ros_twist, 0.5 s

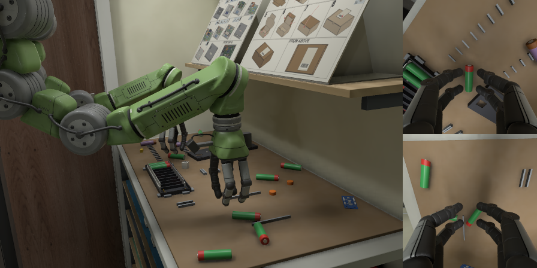R 464 -345 944, 0 0 -100, 0 100 0, 25, tips 18 -20 146, 18 20 147, -18 20 146, -18 -21 147. L 472 183 907, 0 0 -100, 71 71 0, 24, tips 18 20 146, 18 -20 147, -18 -20 147, -18 20 147. Base. Camera 184 -1042 1279, 29 92 -25, 95 -32 -5

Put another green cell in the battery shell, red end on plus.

right_twist: {linear: {x: 0.000, y: 0.000, z: 0.000}, angular: {x: 0.00, y: 0.00, z: 0.00}}
right_gripper: {position: 0.024}
right_thumb: {thumb_x: 0.000, thumb_y: 0.000, thumb_z: 0.000}
right_index: {index_x: 0.000, index_y: 0.000, index_z: 0.000}
right_middle: {middle_x: 0.000, middle_y: 0.000, middle_z: 0.000}
right_ring: {ring_x: 0.000, ring_y: 0.000, ring_z: 0.000}
left_twist: {linear: {x: -0.001, y: -0.001, z: -0.042}, angular: {x: 0.00, y: 0.00, z: -0.02}}
left_gripper: {position: 0.000}
left_thumb: {thumb_x: 0.000, thumb_y: -0.014, thumb_z: -0.001}
left_index: {index_x: 0.000, index_y: 0.014, index_z: -0.001}
left_middle: {middle_x: 0.000, middle_y: 0.015, middle_z: 0.000}
left_ring: {ring_x: 0.000, ring_y: -0.015, ring_z: 0.000}
cmd_vel: {linear: {x: 0.000, y: 0.000}, angular: {z: 0.000}}
